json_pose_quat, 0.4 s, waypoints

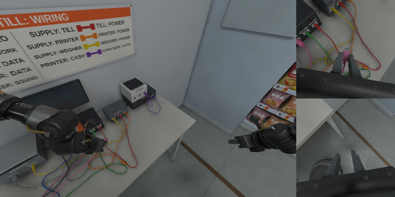R 412 -430 148, 41 8 -91, 18 -98 -1, 30. L 419 229 125, 47 -17 -87, -34 -94 0, 16. Base. Head 0 42. Camera 134 -1 687, 74 0 -67, 0 -100 0
{"right": {"position": [0.412, -0.430, 0.148], "rotation": [0.023, -0.973, -0.085, -0.215], "gripper": 0.030}, "left": {"position": [0.419, 0.229, 0.125], "rotation": [0.046, 0.951, -0.167, 0.255], "gripper": 0.016}, "base": [0.000, 0.000, 0.000], "head": [0.000, 0.737]}

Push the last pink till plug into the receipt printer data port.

{"right": {"rotation": [0.022, -0.973, -0.085, -0.215]}, "left": {"position": [0.418, 0.230, 0.125], "rotation": [0.047, 0.951, -0.167, 0.255], "gripper": 0.000}, "base": [0.000, 0.000, -0.186]}
